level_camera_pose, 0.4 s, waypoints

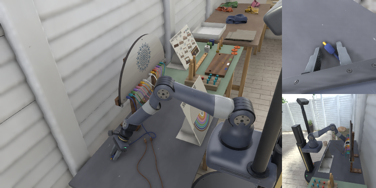R -268 1024 846, -53 80 -28, -45 1 89, 36. Base. Camera 1040, -6 57 82, 99 10 0
R433756462447580472455501589036 B500500500

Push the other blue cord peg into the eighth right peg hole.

R433756462447580472455501589000
